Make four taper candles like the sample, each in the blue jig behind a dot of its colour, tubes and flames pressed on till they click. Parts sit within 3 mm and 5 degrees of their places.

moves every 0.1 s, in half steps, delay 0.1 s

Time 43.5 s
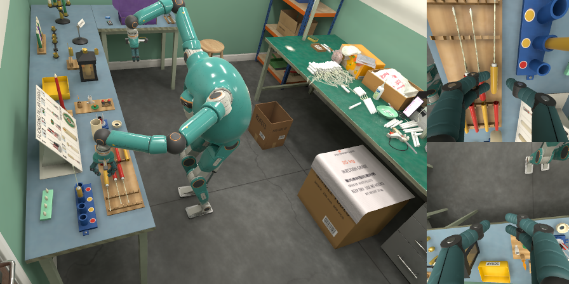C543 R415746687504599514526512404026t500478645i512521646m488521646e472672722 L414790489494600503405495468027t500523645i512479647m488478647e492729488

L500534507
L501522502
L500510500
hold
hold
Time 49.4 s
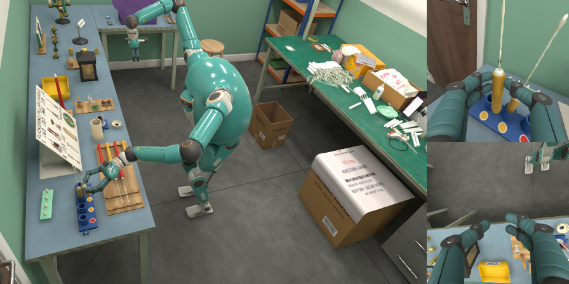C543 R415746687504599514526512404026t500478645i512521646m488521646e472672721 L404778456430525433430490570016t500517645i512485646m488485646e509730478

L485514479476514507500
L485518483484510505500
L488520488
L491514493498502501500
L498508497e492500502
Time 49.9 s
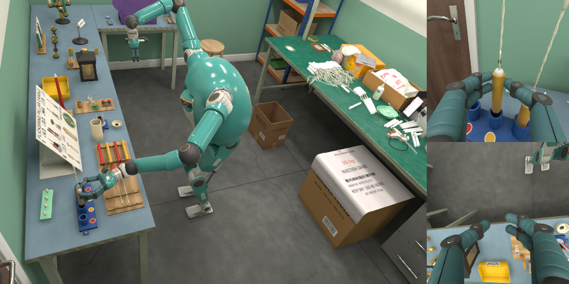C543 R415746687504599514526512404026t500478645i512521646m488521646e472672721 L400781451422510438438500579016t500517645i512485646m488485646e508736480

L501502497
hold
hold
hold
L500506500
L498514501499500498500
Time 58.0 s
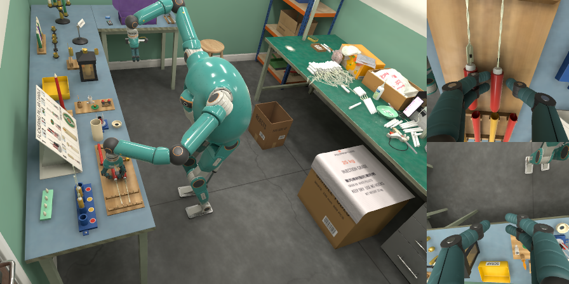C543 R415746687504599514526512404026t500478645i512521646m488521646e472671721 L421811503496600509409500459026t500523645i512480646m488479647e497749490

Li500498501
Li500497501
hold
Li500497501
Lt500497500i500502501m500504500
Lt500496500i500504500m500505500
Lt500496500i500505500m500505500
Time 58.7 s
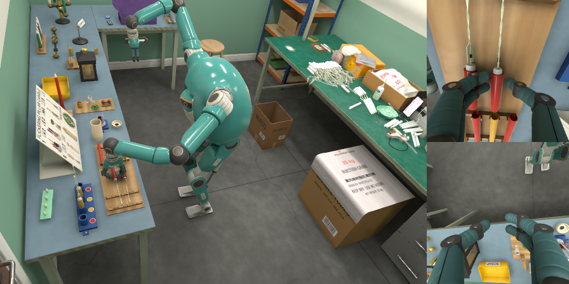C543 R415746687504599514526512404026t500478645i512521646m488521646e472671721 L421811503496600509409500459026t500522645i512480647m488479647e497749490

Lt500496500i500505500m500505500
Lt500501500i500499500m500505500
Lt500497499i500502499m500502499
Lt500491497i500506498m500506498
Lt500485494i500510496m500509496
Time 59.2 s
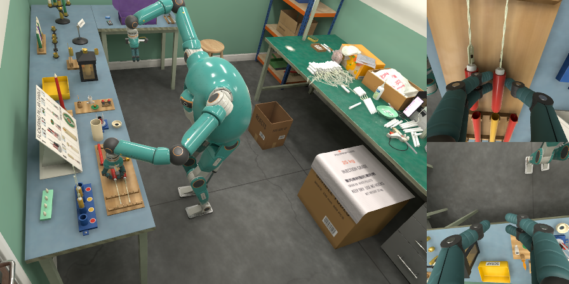C543 R415746687504599514526512404026t500478645i512521646m488521646e472671721 L421811503496600509409500459019t500520645i512484646m488484647e497749490

L500498500t500485494i500510496m500510496
L500490500i500511496m500512495
L500476500
L499454498498502501500m500511496
L500438496495504503500
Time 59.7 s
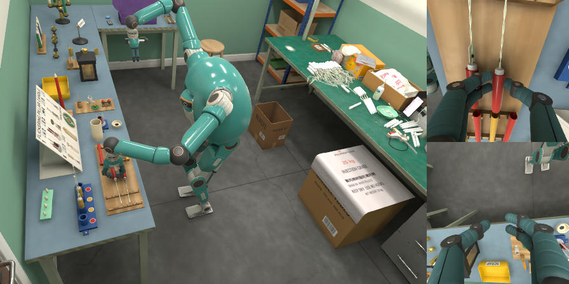C543 R415746687504599514526512404026t500478645i512521646m488521646e472671721 L421809502496600509409500459016t500518645i512485646m488485646e497748490

L498438485484508505500
L501452474476514507500
L499466468470520509500
L500476465468520510500
L498478466468520510500
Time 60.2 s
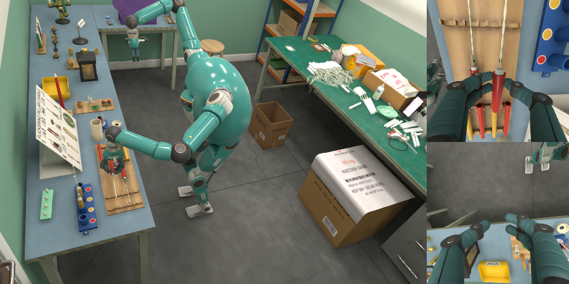C543 R415746687504599514526512404026t500478645i512521646m488521646e472671721 L421795497491599493405489469016t500518645i512485646m488485646e499741486

L499480468468520510500
L499480468468520510500
L500480465468520510500
L500480465468520510500
L500480465468520510500
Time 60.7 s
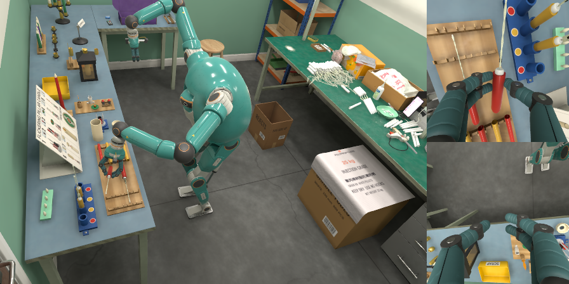C543 R415746687504599514526512404026t500478645i512521646m488521646e472671721 L420789487479592467403475493016t500518645i512485646m488485646e503737482

L497482464468520510500
L496484463468520510500
L496484463468520510500
L495486461468520510500
L496486458468518510500
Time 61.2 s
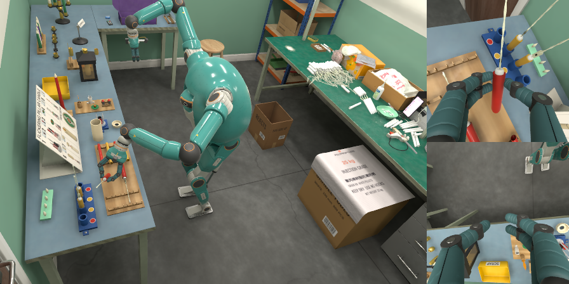C543 R415746687504599514526512404026t500478645i512521646m488521646e472671721 L419783476462575446408469522016t500518645i512485646m488485646e510733478

L494488459468518510500
L492488456468520510500
L491492454467520508500
L488494453467518508500
L487496452467518508500
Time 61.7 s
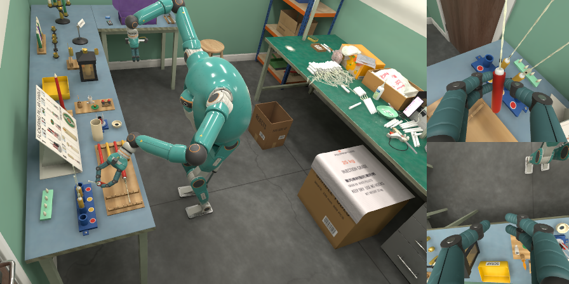C543 R415746687504599514526512404026t500478645i512521646m488521646e472671721 L417780465447556436415471545016t500518645i512485646m488485646e516732476

L486496450467520508500
L484498449467520508500
L482500446467518508500
L481500444467518508500
L482500446467518508500
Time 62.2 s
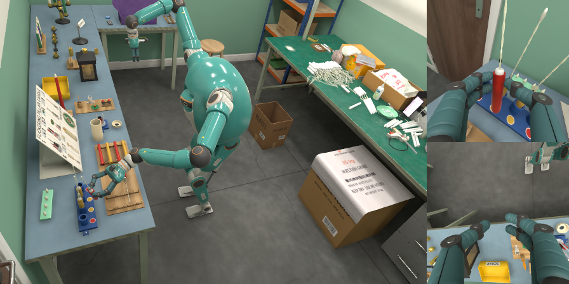C543 R415746687504599514526512404026t500478645i512521646m488521646e472671721 L412779452433532433427483566016t500518645i512485646m488485646e520734476

L483502447467518508500
L480506451473516505500
L483512459479512503500
L485516474488508503500
L489520486
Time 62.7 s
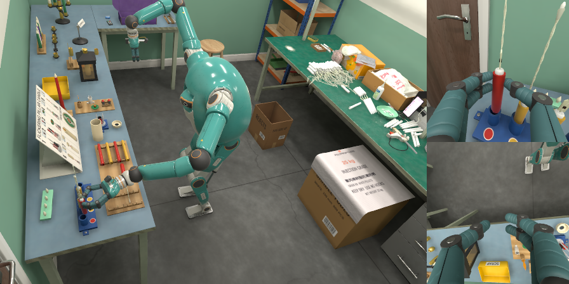C543 R415746687504599514526512404026t500478645i512521646m488521646e472671721 L407780438422511439438499579016t500518645i512485646m488485646e519740477

L494510494498500501500
L499504498
hold
L500500500
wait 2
L499504503501500502500
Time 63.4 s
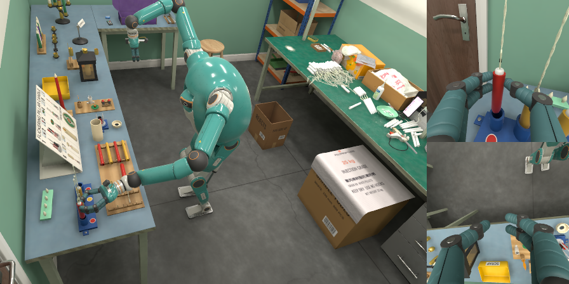C543 R415746687504599514526512404026t500478645i512521646m488521646e472671721 L405782436421509439439500579016t500518645i512485646m488485646e518743478

L501510506502500503500
L500522504
L501532502
L500536500
L500536500
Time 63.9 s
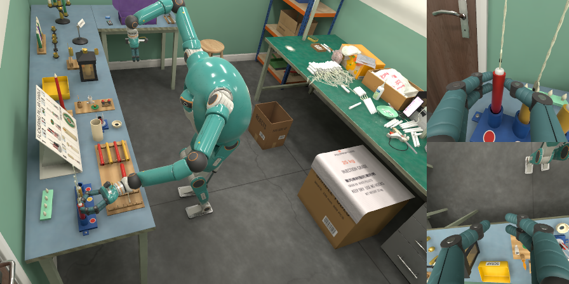C543 R415746687504599514526512404026t500478645i512521646m488521646e472671721 L405786437421509440439499579016t500518645i512485646m488485646e517746479

L500530500
L500526500
L500520500
L500516500
L500508500
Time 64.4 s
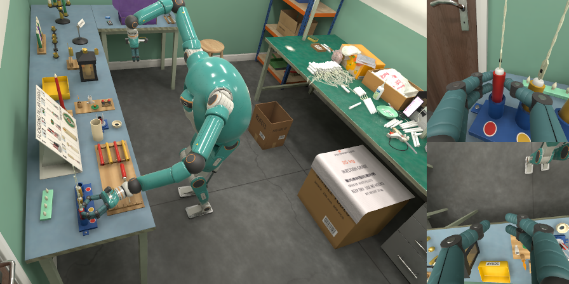C543 R415746687504599514526512404026t500478645i512521646m488521646e472671721 L405794437421509440439499579016t500518645i512485646m488485646e515751482

hold
hold
Lt500493498i500506498m500506498
Lt500501500i500501500m500501500
Lt500501500i500498500m500499500
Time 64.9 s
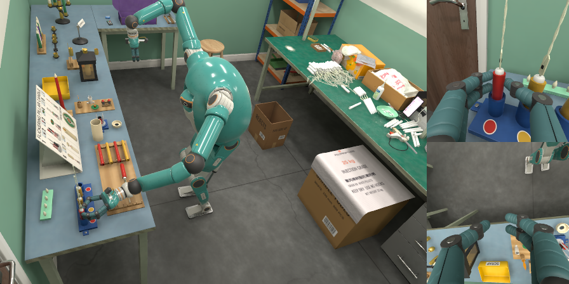C543 R415746687504599514526512404026t500478645i512521646m488521646e472671721 L405795437421509440439499579016t500518645i512485646m488484646e515752482

Lt500502500i500497500m500497500
Lt500502500i500497500m500497500
hold
Li500497500m500497500
Li500497500
L505500504m500498500
L512498509t500501500
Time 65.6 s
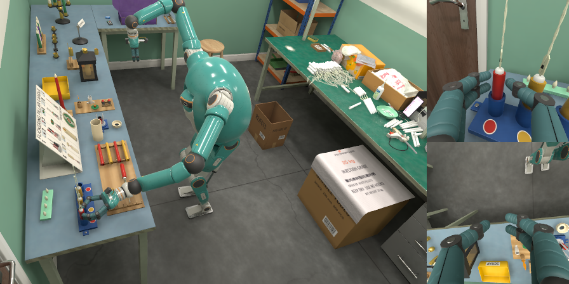C543 R415746687504599514526512404026t500478645i512521646m488521646e472671721 L406795437421509440439499579025t500522645i512480646m488480647e515752482

L528494520i500499500m500499500
L544490534502500499500
L550490549507494496500
L547492563516488492500
L537496566523484488500
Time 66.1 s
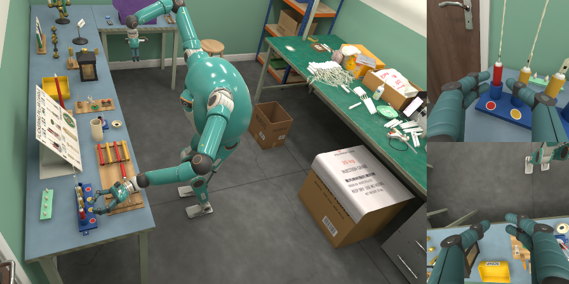C543 R415746687504599514526512404026t500478645i512521646m488521646e472671721 L415793446423513438437497577027t500523645i512479646m488479647e523748478

L527500565528480485500
L519502563530478484500
L518502561530478484500
L520500560528480485500
L520500560528480485500
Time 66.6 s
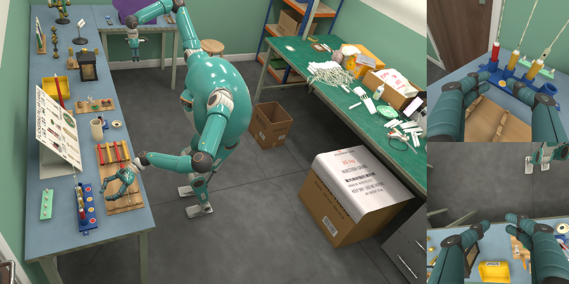C543 R415746687504599514526512404026t500478645i512521646m488521646e472671721 L423794463439539431423487562027t500523645i512479646m488478647e523743477

L516500558531480486500
L513500553531478486500
L513498548530478487500
L512498547531480489500
L511496542532478490500
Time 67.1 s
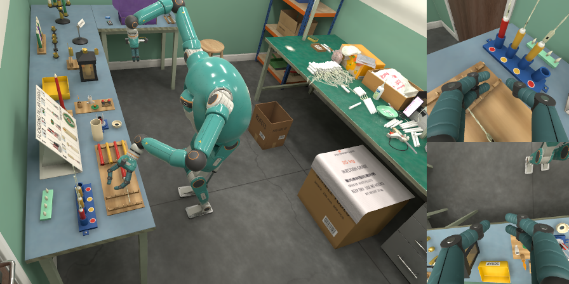C543 R415746687504599514526512404026t500478645i512521646m488521646e472671721 L427795478458564436411483542027t500523645i512479646m488478647e516743479

L510498540532478490500
L506498538532478490500
L506496534532480490500
L505496532533480492500
L504496530533478492500
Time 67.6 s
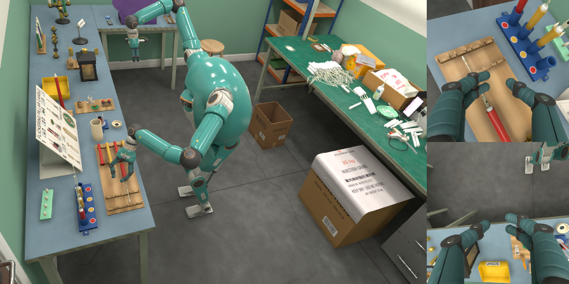C543 R415746687504599514526512404026t500478645i512521646m488521646e472671721 L430794488475584451403482518027t500523645i512479646m488478647e510744481

L503496528531478493500
L502496527531478493500
L503496524531478493500
L501494525532478495500
L502496522532478495500
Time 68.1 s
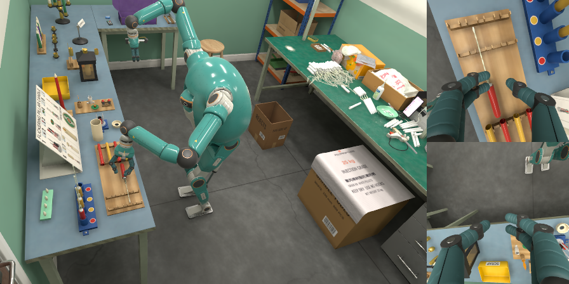C543 R415746687504599514526512404026t500478645i512521646m488521646e472671721 L431793496488596474401486493027t500523645i512479646m488478647e506745483

L502498522532478495500
L502496522531478493500
L503496524531478493500
L502506522527482495500
L501526518521486497500
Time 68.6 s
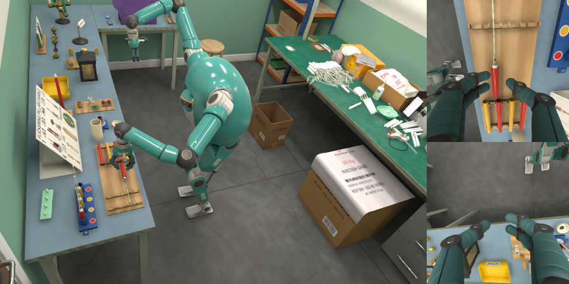C543 R415746687504599514526512404026t500478645i512521646m488521646e472671721 L432793504496600501405496470027t500523645i512479646m488478647e505747484

L500534512515490498500
L500532504
L499522503
hold
hold
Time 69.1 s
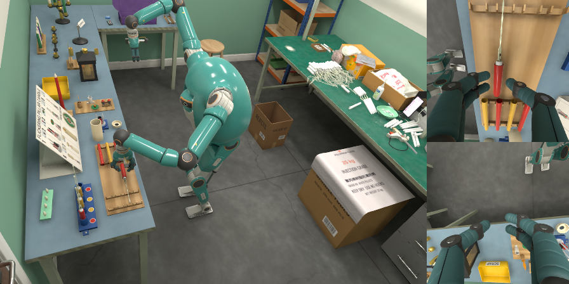C543 R415746687504599514526512404026t500478645i512521646m488521646e472671721 L432800506497599510407501464027t500523645i512479646m488478647e506751486

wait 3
L499508498
L499516498
L498526501498500501500
L497534499
L498538501
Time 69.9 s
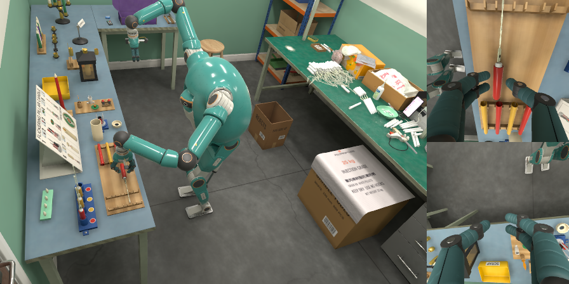C543 R415746687504599514526512404026t500478645i512521646m488521646e472671721 L432803506497600509407500464027t500523645i512479646m488478647e506753486

L499534503
L499526503
L498520501
hold
L500502500
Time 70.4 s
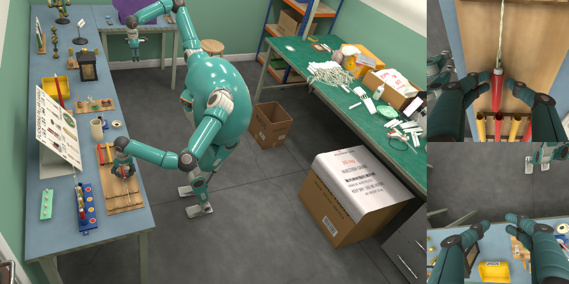C543 R415746687504599514526512404026t500478645i512521646m488521646e472671721 L431811506497600509407500464027t500523645i512479646m488478647e506756488

hold
L500500500
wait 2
Lt500495500i500505500m500505500
hold
Lm500505500
Lt500495500i500505500m500505500
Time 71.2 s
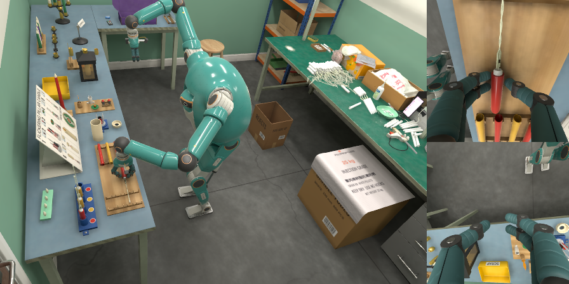C543 R415746687504599514526512404026t500478645i512521646m488521646e472671721 L431811506496600509407500464021t500519645i512482647m488481647e507756488

Lt500501500i500502500m500501500
Lt500495498i500504498m500504498
Lt500489496i500508497m500509497
Lt500484494i500510496m500511496
L500494500t500485494m500511496
L500484500t500485494i500511496m500512496
